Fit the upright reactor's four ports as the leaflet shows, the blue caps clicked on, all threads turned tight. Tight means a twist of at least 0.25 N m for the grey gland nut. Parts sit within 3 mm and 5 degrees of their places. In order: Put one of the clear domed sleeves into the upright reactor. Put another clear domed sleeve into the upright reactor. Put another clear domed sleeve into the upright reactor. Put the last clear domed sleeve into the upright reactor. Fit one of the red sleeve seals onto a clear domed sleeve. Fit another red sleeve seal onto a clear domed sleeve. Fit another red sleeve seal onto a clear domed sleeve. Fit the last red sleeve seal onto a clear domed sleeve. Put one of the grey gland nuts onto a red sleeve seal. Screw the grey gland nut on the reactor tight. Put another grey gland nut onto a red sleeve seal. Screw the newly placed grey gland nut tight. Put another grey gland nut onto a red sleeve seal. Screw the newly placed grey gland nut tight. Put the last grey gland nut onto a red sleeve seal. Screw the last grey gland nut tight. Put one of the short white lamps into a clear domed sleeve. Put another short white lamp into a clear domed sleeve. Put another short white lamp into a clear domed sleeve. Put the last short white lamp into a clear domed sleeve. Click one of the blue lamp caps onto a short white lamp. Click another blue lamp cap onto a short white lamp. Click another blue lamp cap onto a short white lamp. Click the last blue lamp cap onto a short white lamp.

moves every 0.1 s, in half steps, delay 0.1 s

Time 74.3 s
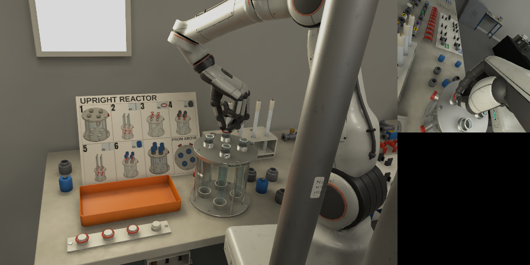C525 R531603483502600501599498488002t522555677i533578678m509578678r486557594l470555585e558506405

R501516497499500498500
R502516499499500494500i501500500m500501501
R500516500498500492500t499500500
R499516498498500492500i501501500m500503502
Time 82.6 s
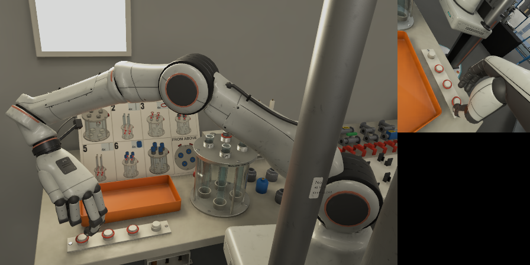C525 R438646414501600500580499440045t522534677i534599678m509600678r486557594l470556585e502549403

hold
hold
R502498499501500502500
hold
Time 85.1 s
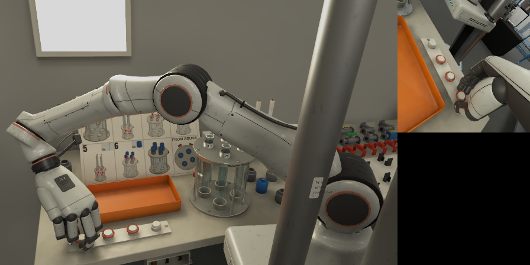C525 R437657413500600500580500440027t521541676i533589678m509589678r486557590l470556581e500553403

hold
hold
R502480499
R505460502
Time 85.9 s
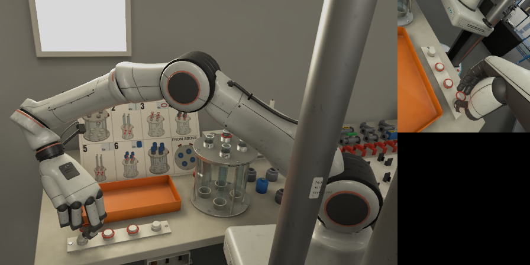C525 R443647416499600500580501440023t522544676i533587678m509588677r486558587l470557578e507541403

R580446539m500499500
R582446540i500498499
R582448540l501500500
R582448540i500499500r500500501l501500501
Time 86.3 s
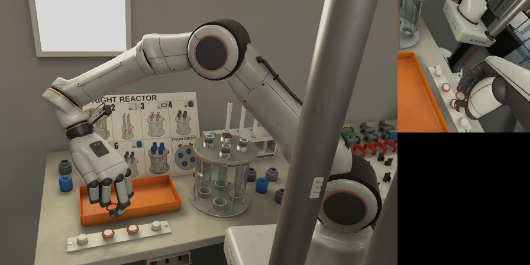C525 R460636424498600500580501440022t522544676i533586678m509588677r486559586l469557578e520526405

R580448539r500499502l501500502
R582448540t499500500
R582446540m500500501r500499502l500499502
R583446541r500500502
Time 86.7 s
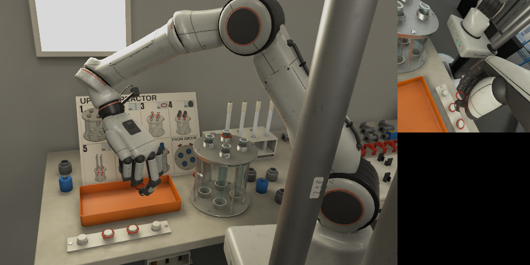C525 R477624433498600500580501440022t521544676i534586678m509587677r486558588l470557580e534516405

R580448540
R580450539t500501500l501500501
R580448539r500500501
R580448540l501500501
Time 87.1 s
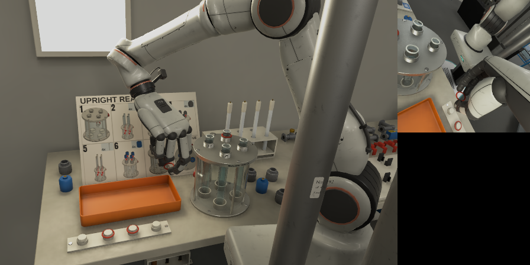C525 R493614441498600500580501440022t521544676i534586678m509588678r486558590l469556581e543511403

R580448540
R582448540
R580448539r500500501
R580448540500500496500
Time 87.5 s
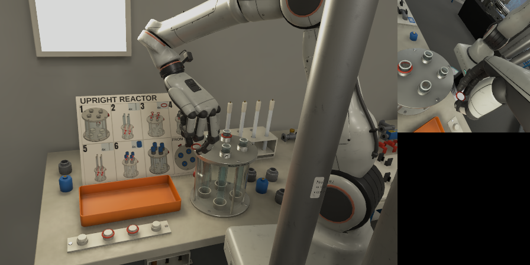C525 R512601451498600500580501440022t521544677i534586678m509588678r486558591l470556582e557505400

R582448540
R580452540
R580460540
R580476539t501501500i500499500
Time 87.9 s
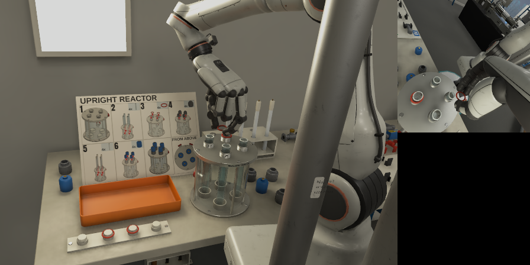C525 R527592459498600499580501440022t521544677i534586678m509588678r486558591l470556582e563503398

R564512531
R546544524
R524552513
R511544504
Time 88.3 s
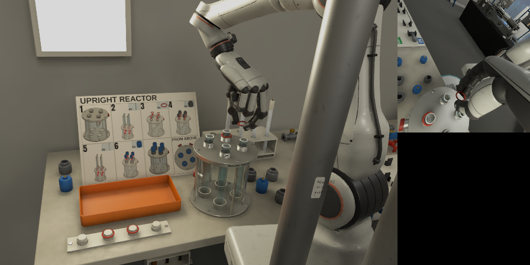C525 R541593466499600499580501440022t521544677i534586678m509588678r486558591l470556582e566503398

R504522500
R502504499
hold
hold
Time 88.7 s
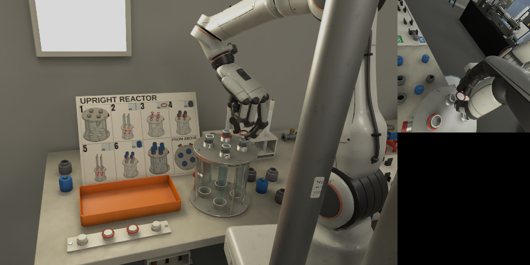C525 R542600467500600500580500440022t522544677i534586678m509588678r486558591l470556582e565503400

R506514508
R509528513
R510530511
R506522504
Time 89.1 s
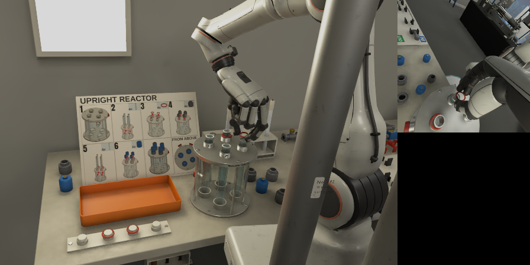C525 R543603468500600500580500440022t522544677i534586678m509588678r486558591l470556582e565504402

R503510501
hold
R502498499
hold
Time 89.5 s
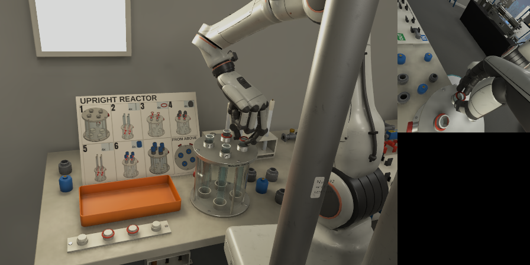C525 R543606469500600500580500440022t522544677i534586678m509588678r486558591l470556582e564504403

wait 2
Rt500499500i500501500m500501500
Rt500498500i500502500m500502500
Rt500497500i500503500m500503500
Rt500497500i500503500m500503500
Rt500495500i500507500m500506500l500500501
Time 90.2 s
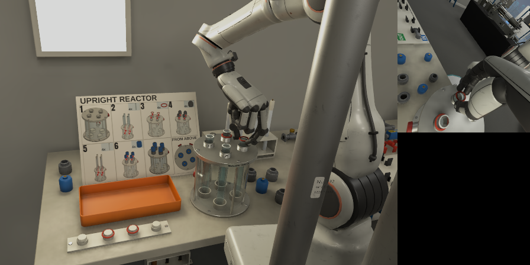C525 R543606469500600500580500440027t521541677i534589678m509590678r486558591l470556582e564504403

Rt500495500i500508500m500506500r500500501
Rm500505500r500499502l500500502
hold
hold
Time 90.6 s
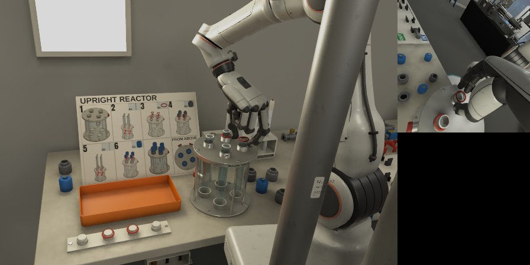C525 R543606469500600500580500440038t521537677i534596678m509596678r486557592l470556584e564504403

hold
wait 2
R502488499
R502478499t500504500i500496500m500497500
R500478500499500498500t500506500i500494500m500495500
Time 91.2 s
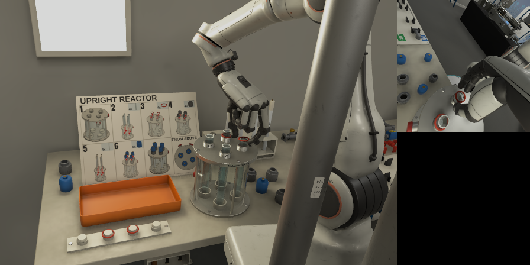C525 R543604469500600500580500440039t521536677i534597678m509597678r486557593l470556584e564504403

R496484502t500506500i500494500m500495500
R496490502501500497500t500505500i500494500m500495500
Rt500504500i500494500m500495500
Rt500504500i500494500m500495500
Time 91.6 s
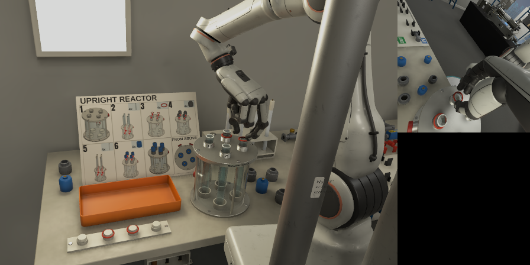C525 R542601469502600500580499440024t521544677i534588678m509589678r486557593l470556584e564504402

Rt500504500i500493500m500494500
R504500498t500505500i500493500m500494500
Rt500505500m500494500
R502500499t500505500m500495500
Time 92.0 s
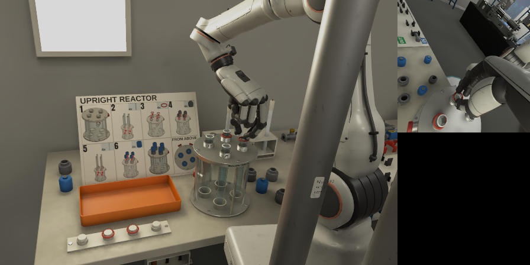C525 R543601469502600500580499440010t522550677i534580679m509582678r486557593l470556584e564504402

R502500499t500505500
Rt500503499i499498499m500498499
R502500499t500502500i500499500m500499500
R502500499
R502502499
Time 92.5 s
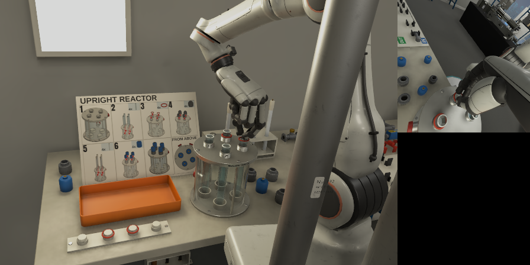C525 R543602469502600500580499440003t522554676i533578678m509579678r486557593l470556584e564504403

R502504499
R502506499
R502508499
R502512499i500501500m500501500
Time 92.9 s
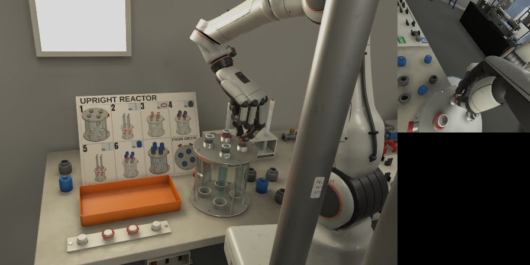C525 R543602470502600500580499440002t522554677i534577678m509578678r486557593l470556584e564504403

R502518499i500502500
R502522499497500499500i500503500
R500524500496500496500m501503502
R498524501495500494500i501505502m501504503
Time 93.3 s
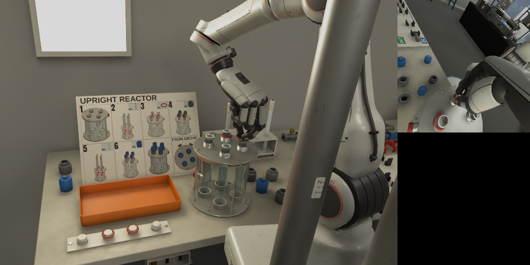C525 R543603469503600500580498440000t522554677i533576677m508576676r486557593l470556584e563505404

R498522501493500495500i501505502m501506504
R498520501493500495500
R500512500i501506502m501507504
R502502499
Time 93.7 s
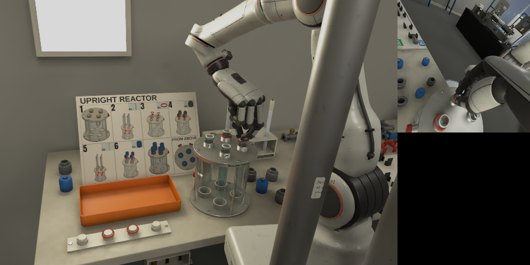C525 R543603469508600495580491440001t522554677i533577677m509576676r486557593l470556584e560506407

R502496499499500498500i501505502m500507504
R504490498t500497500i501507502m500509503
R505490497496500504500t500494500i500510501m500511502
R507492496494500510500i499505500m500507500
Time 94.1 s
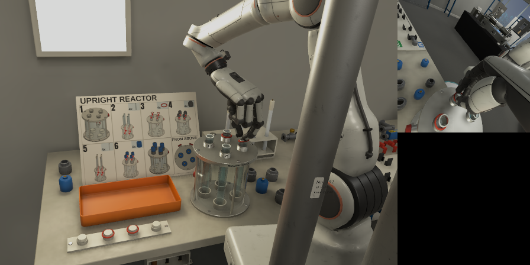C525 R542602470509599494579489440008t522554677i534582679m509583680r486557593l470556584e560507408

Ri499500499m500500498
R504500498i500497499m500496498
hold
hold
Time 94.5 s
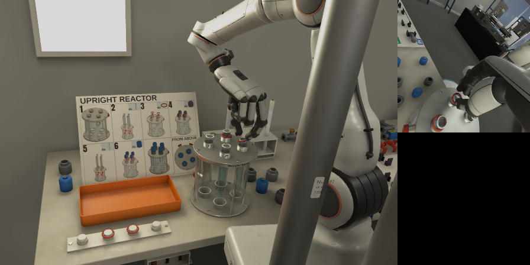C525 R543602469505599491580491440017t522549677i533586678m509587679r486557593l470556584e561506408

hold
R504498503506498499500
R504496507515500499500
R504492507518500500500
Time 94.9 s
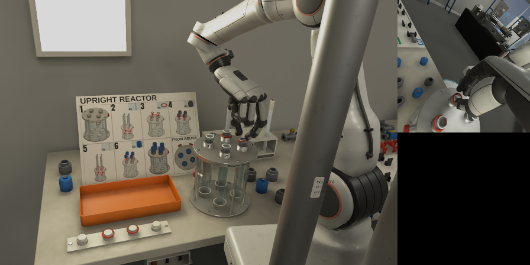C525 R543602470506600494580492441016t522548677i534585678m509586678r486557593l470556584e562506406

R504494507516500501500
R503500505512500501500
R503504501
R502508499
